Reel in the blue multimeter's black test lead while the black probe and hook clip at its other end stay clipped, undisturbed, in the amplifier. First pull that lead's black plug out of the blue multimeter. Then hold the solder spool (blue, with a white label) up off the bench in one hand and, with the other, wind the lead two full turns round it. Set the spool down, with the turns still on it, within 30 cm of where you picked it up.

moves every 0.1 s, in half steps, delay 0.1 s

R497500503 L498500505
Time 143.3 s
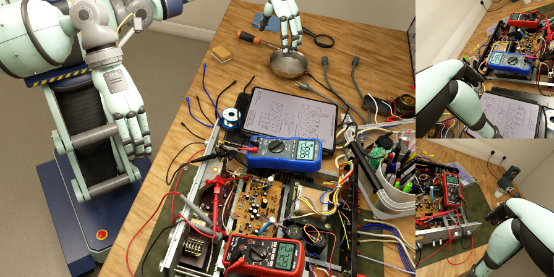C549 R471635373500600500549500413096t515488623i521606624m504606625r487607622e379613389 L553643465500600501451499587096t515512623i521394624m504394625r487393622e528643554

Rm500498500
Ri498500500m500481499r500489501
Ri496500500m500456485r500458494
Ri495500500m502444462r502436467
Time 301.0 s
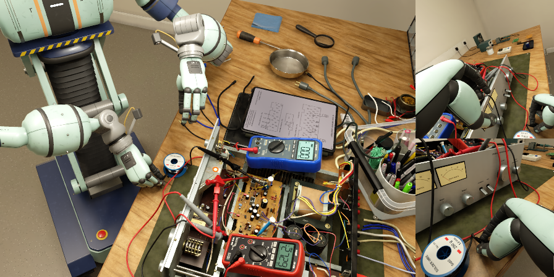C549 R479715399554583514526500403000t515536624i516557625m507545563r490543556e377648381 L494667415489594468470528591037t515479625i524427626m506428625r490460566e515683512

Rt501498500i500503500
Rt501493500i499508500m500500502r500499503
Rt500491500i498510500m500499507r500499505
Rt500494500i499507500m500499505r500499506
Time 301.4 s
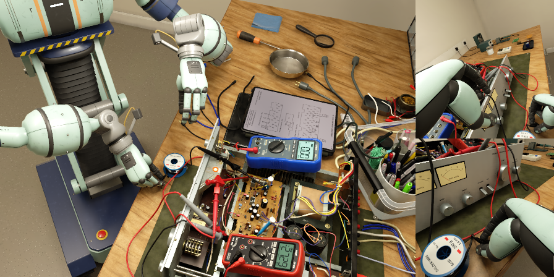C549 R479715399554583514526500403006t515532624i516561625m507545564r490542557e377648381 L494667415489594468470528591037t515479625i524427626m506428625r490460566e515683512

Ri500502500m500497505r500499506
Ri500499500m500499504r500499505
Rm500499504r500499504
hold
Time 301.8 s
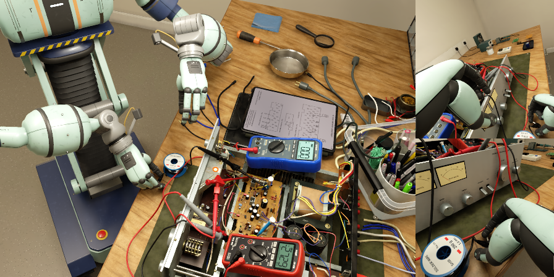C549 R479715399554583514526500403011t515528624i515566625m507542570r490541564e377648381 L494667415489594468470528591037t515479625i524427626m506428625r490460566e515683512

Rm499500502
Rm499501502
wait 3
R499496503
R496492501
R494482500
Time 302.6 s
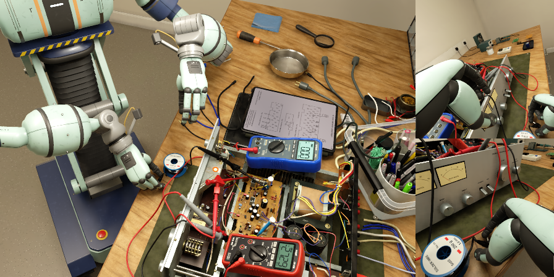C549 R479714399554583514526500403012t515528624i515565625m506543574r490540566e376648381 L494667415489594468470528591037t515479625i524427626m506428625r490460566e515683512

R492474501
R492464501
R489458500
R491458499
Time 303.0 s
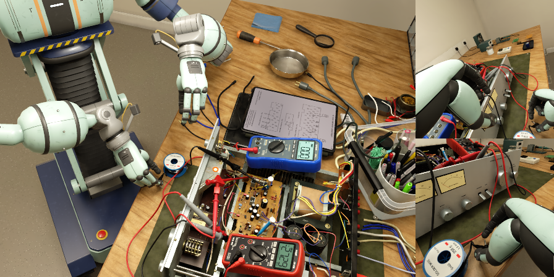C549 R477708398554583514526500403012t515528624i515565625m506543574r490540566e374644380 L494667415489594468470528591037t515479625i524427626m506428625r490460566e515683512

R494460500
R496466501
R497472503
R497484503
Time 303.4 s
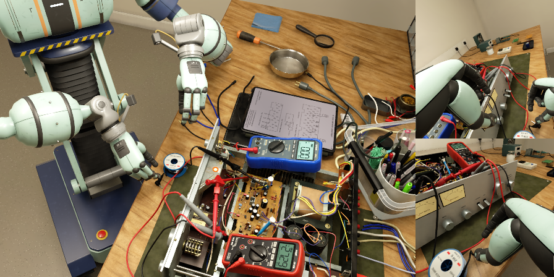C549 R476700398554583514526500403012t515528624i515565625m506543574r490540566e373639378 L494667415489594468470528591037t515479625i524427626m506428625r490460566e515683512

R499494503
hold
hold
R493482498500498500500
R486464493502494499500
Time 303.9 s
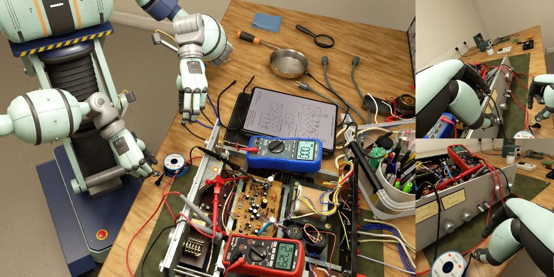C549 R476699398554583514526500403012t515528624i515565625m506543574r490540566e373639378 L494667415489594468470528591037t515479625i524427626m506428625r490460566e515683512

R481442484504490499500
R479426478504488500500
R481418473506488500500
R488418470506486500500e457440494
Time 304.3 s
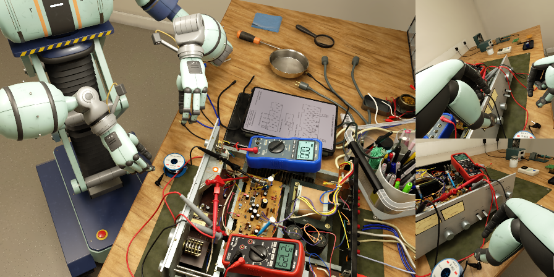C549 R472686394553583520533502406012t515528624i515565625m506543574r490540566e363627375 L494667415489594468470528591037t515479625i524427626m506428625r490460566e515683512

R501416459506484500500e467434498
R512414450506484500500e479440502
R517416446508484499500
R521414444508482499500
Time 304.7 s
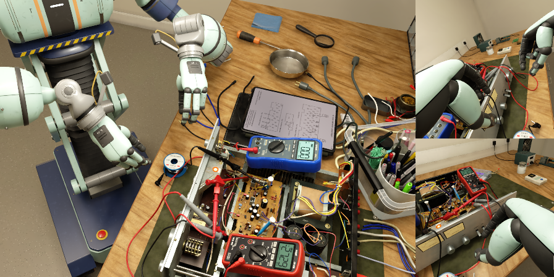C549 R473668385550581531544507411012t515528624i515565625m506543574r490540566e356613375 L494667415489594468470528591037t515479625i524427626m506428625r490460566e515683512

R524422447508482499500
R529428450506484500500
R540440448506484500500
R551450445506484500500
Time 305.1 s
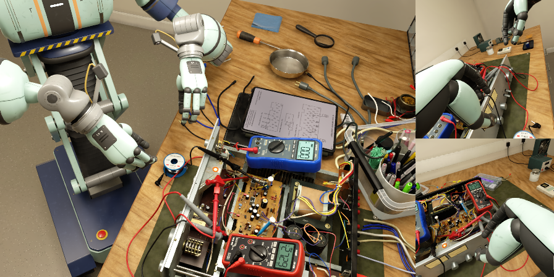C549 R478653374546579540554511417012t515528624i515565625m506543574r490540566e358608376 L494667415489594468470528591037t515479625i524427626m506428625r490460566e515683512

R558466447506484500500
R561476452506486500500
R552484462504488499500
R541488473502490499500
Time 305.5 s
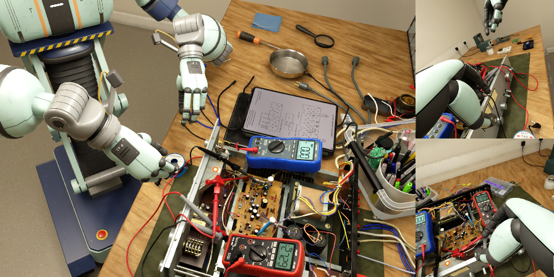C549 R492644361540576551565516425012t515528624i515565625m506543574r490540566e377612379 L494667415489594468470528591037t515479625i524427626m506428625r490460566e515683512

R535488475502492499500
R529488480502494499500
R520492490502496499500
R513494495500496500500
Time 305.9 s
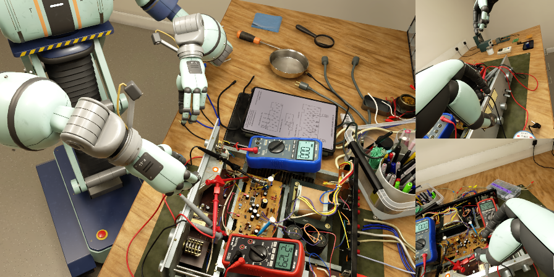C549 R500641355537575555569518430012t515528624i515565625m506543574r490540566e391614385 L494667415489594468470528591037t515479625i524427626m506428625r490460566e515683512

R506494498500496500500
R498496507
R492500512500500500500
hold
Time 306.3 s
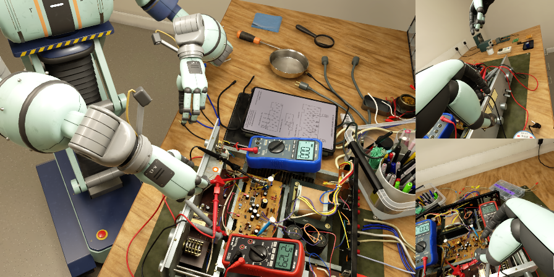C549 R503641353535574557571518432012t515528624i515565625m506543574r490540566e399614390 L494667415489594468470528591037t515479625i524427626m506428625r490460566e515683512

hold
L501500502t500499500i500501500
L512500502493498505500t500496500i500505500m500504500
L524502501487498511500t500495499i500503499m500502499
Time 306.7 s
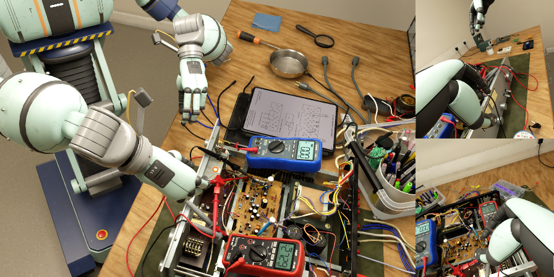C549 R503641353535574557571519432012t515528624i515565625m506543574r490540566e399614390 L494667415488594467470528591036t515479625i524428626m506428625r490460566e515683513

L535506501483498516500t500487497i499506498m500506498r500500498
L543506500479496517500t500498500i500502500m500502500r500500501
L549508500476494520500t500494499i499503500m500503500r500500499
L551510499475494523500t500505501i500498501m500498501r500500501
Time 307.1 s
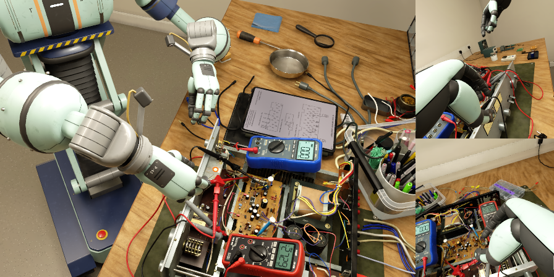C549 R503641353535574557571518432012t515528624i515565625m506543574r490540566e399614390 L502668414478586454464536586023t515471623i524433625m506433624r490460565e510688524

L549510498474494521500t500503501i500499501m500499501
L546512497476494520500
L536516492479496517500
L520518490484496513500
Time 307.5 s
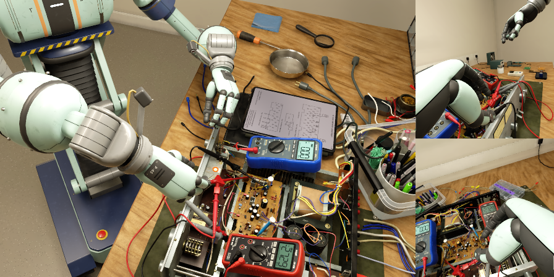C549 R503641353535574557571518432012t515528624i515565625m506543574r490540566e399614390 L513670412468572438453545576027t515474625i524432626m506432626r490459566e503693529

L503518486488496509500
L493520483492498507500
L489520483494500507500
L490518485495500504500
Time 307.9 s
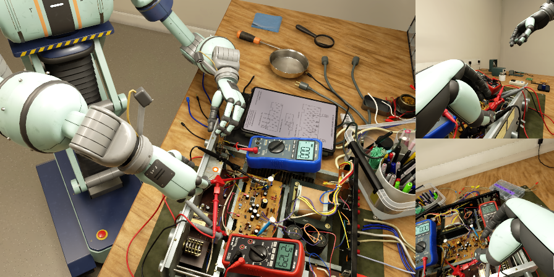C549 R503641353535574557571518432012t515528624i515565625m506543574r490540566e399614390 L513675408464564432449547572027t515474625i524432626m506432626r490459566e498697528

L490516487496498501500
L493512492496498501500
L494506496
hold
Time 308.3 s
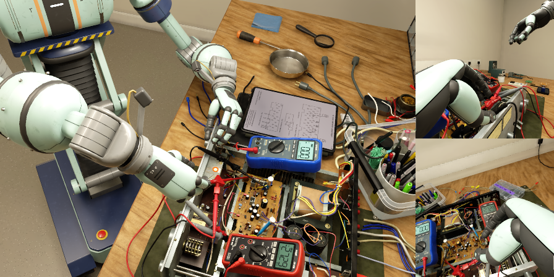C549 R503641353535574557571518432012t515528624i515565625m506543574r490540566e399614390 L512678405463561430447548570027t515474625i524432626m506432626r490459566e495699527

hold
hold
L498500501m500501500
L494504496
L491508493
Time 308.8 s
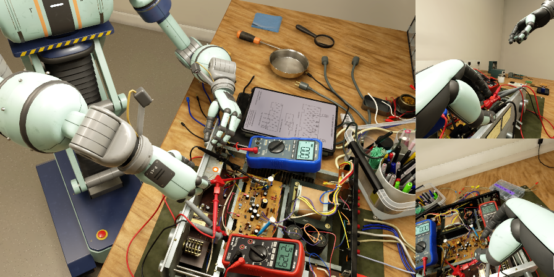C549 R503641353535574557571518432012t515528624i515565625m506543574r490540566e399614390 L511678405463561430447548570027t515474625i524432626m506432626r490459566e495699526

L490510491501500502500t500499500
L489512489
L489512489
L493508492
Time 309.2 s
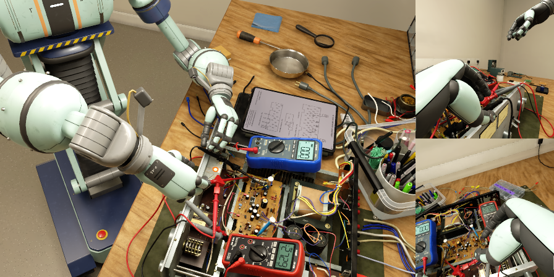C549 R503641353535574557571518432012t515528624i515565625m506543574r490540566e399614390 L509681402463561430447548570026t515474625i524432626m506433626r490459566e493701524

L496504495
L497502497
hold
hold
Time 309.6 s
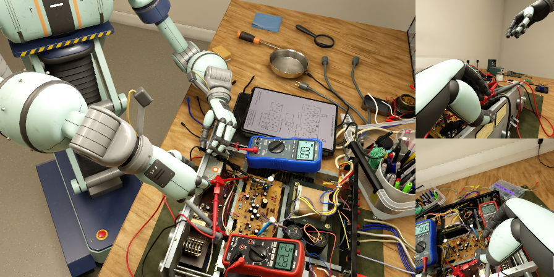C549 R503641353535574557571518432012t515528624i515565625m506543574r490540566e399614390 L509682400463561430447548570026t515473625i524432626m506433626r490459566e492701523

Lt500498500i500504500m500502500
Lt500494500i500507500m500506500
Li500507500
L497500503t500495500i500508500m500506500
Lt500495500i500508500m500506500
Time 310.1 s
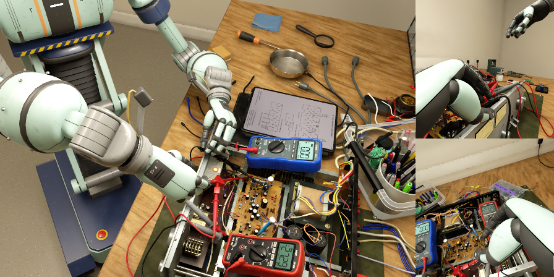C549 R503641353535574557571518432012t515528624i515565625m506543574r490540566e399614390 L509682400463561430447548570014t515468625i524439626m506439626r490459566e492701523

Lt500495500i500508499m500506500
Lt500495500i500508499m500506500
Lt500498499i500503499m500501499
Lt501488496i498506498m500505497r500500499
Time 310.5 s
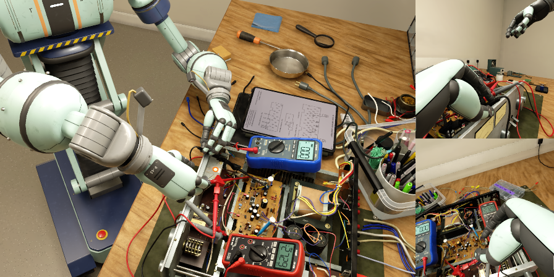C549 R503641353535574557571518432012t515528624i515565625m506543574r490540566e399614390 L508682400463561430447548570007t515467625i524446626m506443626r490459566e492701523

Lt502478491i497510496m500509495r500500497
Lt503472488i497513494m499512494
Lt503474489r500500497
Li497514494m499512494r500500497
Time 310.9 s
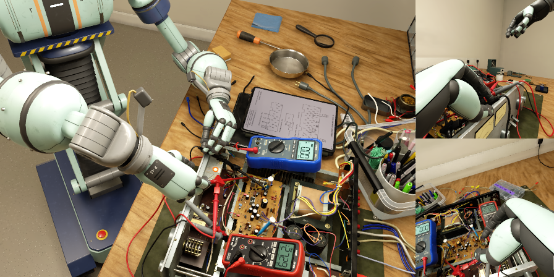C549 R503641353535574557571518432012t515528624i515565625m506543574r490540566e399614390 L508683400463561430447548570004t515464624i524446626m506443625r490459563e492701523

hold
Lr500500497
hold
Lt503474489r500499497
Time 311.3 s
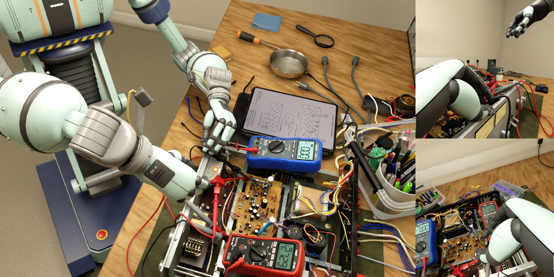C549 R503641353535574557571518432012t515528624i515565625m506543574r490540566e399614390 L508683400463561430447548570004t515464624i525446626m507443625r490459560e492701523

hold
hold
Lr500499498
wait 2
L498496501
L496494501502500499500
L495490504
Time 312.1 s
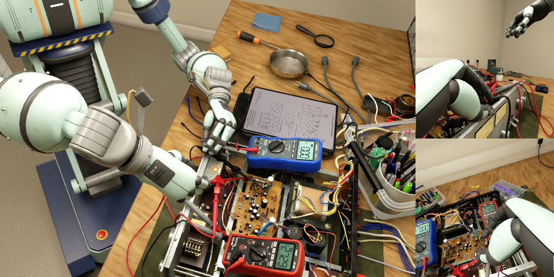C549 R503641353535574557571518432012t515528624i515565625m506543574r490540566e399614390 L508682400463561430447548570004t515464624i525446626m507443625r490458556e492701523

L495488504504500499500
L494488502
L492486501506498500500t504474489r500499500
L492488501510498498500
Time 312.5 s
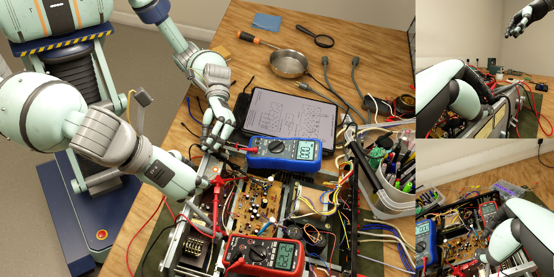C549 R503641353535574557571518432012t515528624i515565625m506543574r490540566e399614390 L508680400463564432447546572004t515464624i525446626m507443625r490458556e493701521

L491488499512498497500
L490488497516498498500
L490490497518498497500
L490492497518498497500
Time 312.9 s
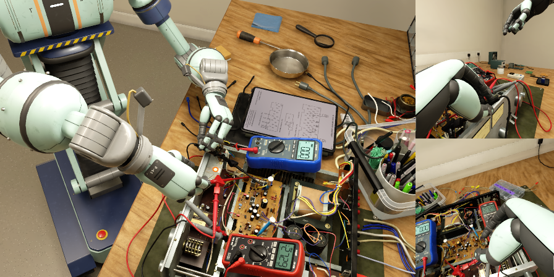C549 R503641353535574557571518432012t515528624i515565625m506543574r490540566e399614390 L506678400465571439447539575004t516464624i525446626m507443625r490457556e496699516

L490492496520498496500
L489490494520498496500
L491492493520498496500
L493494494520498496500
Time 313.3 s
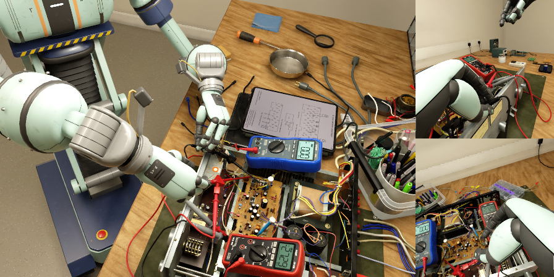C549 R503641353535574557571518432012t515528624i515565625m506543574r490540566e399614390 L504678399468579448446530579004t516464624i525446626m507443625r490457556e499697510

L495496493520496496500t505474489i495514494m498513494
L494496491521496498500
L494496491521498498500
L496496491520498496500
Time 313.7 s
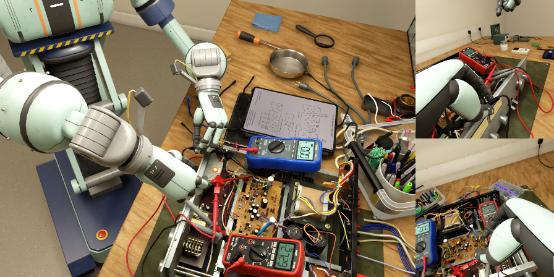C549 R503641353535574557571518432012t515528624i515565625m506543574r490540566e399614390 L503678397471587461445518582004t516464624i524446626m506444625r490457556e503692502

L496498491520498496500
L496498491518498497500
L496498491518498497500
L496500491520498496500
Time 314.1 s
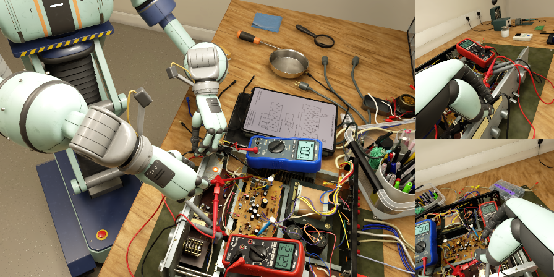C549 R503641353535574557571518432012t515528624i515565625m506543574r490540566e399614390 L503678395474593475444506583004t517464624i523446626m506445625r490457556e507686491

L499502492520498496500
L500504494518498497500
L500504494514498499500
L499502496512498497500
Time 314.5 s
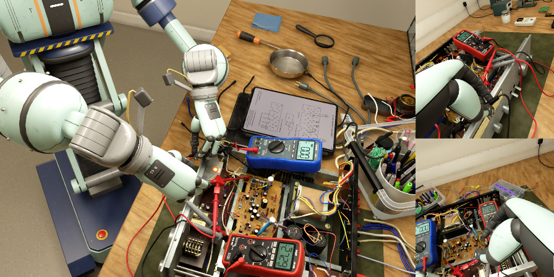C549 R503641353535574557571518432012t515528624i515565625m506543574r490540566e399614390 L503679393476596489443495582004t516464624i523446626m506444626r490457556e508682484

L500500500508498499500
Lt503474489m499511494
hold
hold
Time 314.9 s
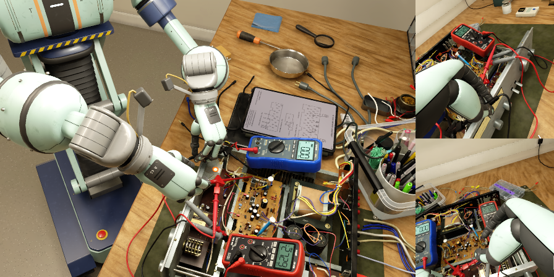C549 R503641353535574557571518432012t515528624i515565625m506543574r490540566e399614390 L503680393477597493442492581004t516464624i523446626m506444626r490457556e508681482

L498498501499500498500
L498498501499502498500
L498498501499502498500
L498498501501502497500
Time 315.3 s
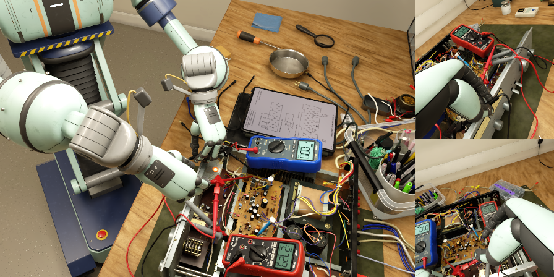C549 R503641353535574557571518432012t515528624i515565625m506543574r490540566e399614390 L503680392477597493443492582004t516464624i523446626m505444626r490457556e508681482

L498500501500504496500
L498500501500504496500
L499500503500504496500
L501500504501504497500
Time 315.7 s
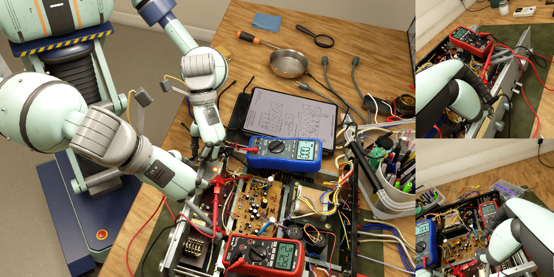C549 R503641353535574557571518432012t515528624i515565625m506543574r490540566e399614390 L503680392480598494445494583004t516464624i523446626m505444626r490457556e508681482

L501502504501504497500
L501502504499504498500
L500502506499504498500
L500502506t502474489m500512493
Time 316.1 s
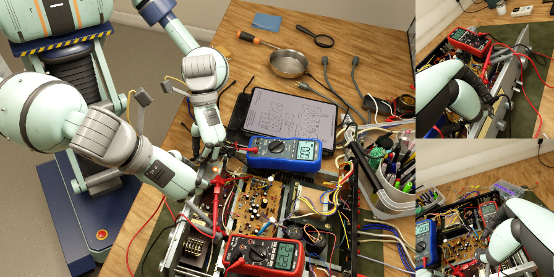C549 R503641353535574557571518432012t515528624i515565625m506543574r490540566e399614390 L504681393481598495447494585004t516464624i523446626m505444626r490457556e509681483

L501500504501500497500
hold
hold
hold
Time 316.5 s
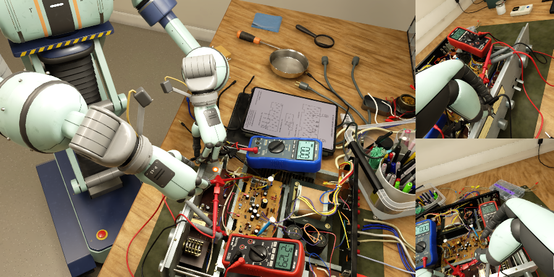C549 R503641353535574557571518432012t515528624i515565625m506543574r490540566e399614390 L504681393482598496447494585004t515464624i523446626m506444625r490457556e509681483

hold
L499500503498500501500
hold
L501500502
L501500502498498501500
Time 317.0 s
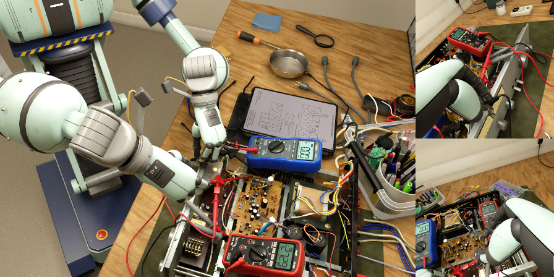C549 R503641353535574557571518432012t515528624i515565625m506543574r490540566e399614390 L504682393482598495448495585004t515464624i523446626m506444625r490457556e509681484

hold
L499500503
hold
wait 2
L499498503501500502500
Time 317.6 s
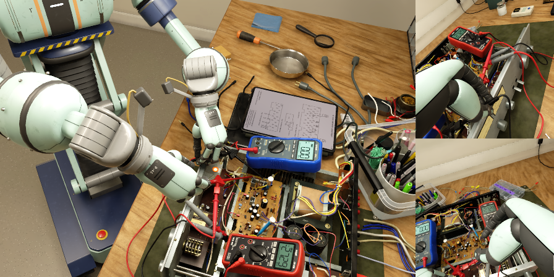C549 R503641353535574557571518432012t515528624i515565625m506543574r490540566e399614390 L505682393482598494447495585004t515464624i523446626m506444625r490457556e509681484

hold
L499496503499498503500
L498496501499498503500
hold
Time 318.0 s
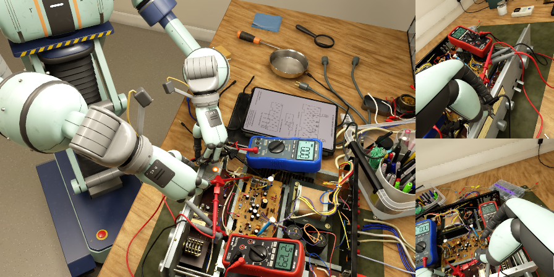C549 R503641353535574557571518432012t515528624i515565625m506543574r490540566e399614390 L505682392480598494446494584004t515464624i523446626m506444625r490457556e508681484

hold
hold
L499498503501500502500t504465483i496518492m499517491
L499498503503500503500t505463481i496520491m499518490
L499498503503502503500t505462480
